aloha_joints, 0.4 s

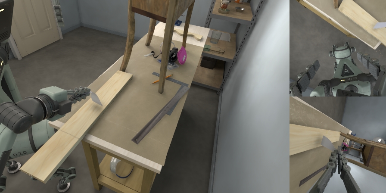R joints -2 65 52 124 -67 79 -102, 438 -322 149, 67 64 -38, 27 27 92, 1. L joints 158 15 -115 77 -27 105 -125, 407 28 274, 0 0 -100, 0 -100 0, 116. Torso joints 211. Camera 421 -824 558, 34 67 -66, 92 -39 8
[2.761, 0.262, -2.015, 1.343, -0.471, 1.831, -2.181, 1.00, -0.038, 1.134, 0.915, 2.164, -1.163, 1.375, -1.786, 0.01, 0.211]

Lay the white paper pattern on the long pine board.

[2.761, 0.262, -2.015, 1.342, -0.471, 1.831, -2.181, 1.00, -0.134, 0.989, 1.027, 2.198, -1.201, 1.635, -1.876, 0.00, 0.211]
